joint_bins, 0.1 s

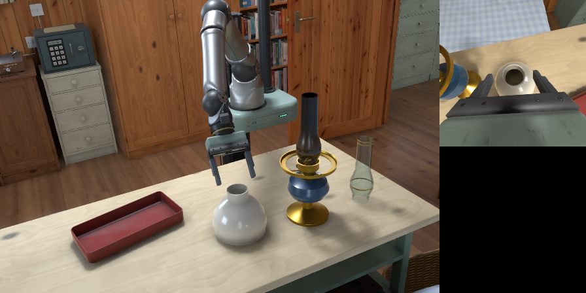R joints 46 41 17 90 35 16 119, 661 -344 965, 67 -8 -74, -12 -99 0, 88. Torso joints 514. Base. Camera 1594 -742 1567, -84 32 -45, 39 92 -8

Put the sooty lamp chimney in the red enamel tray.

125 117 126 135 128 133 130 203 128 128 128 128
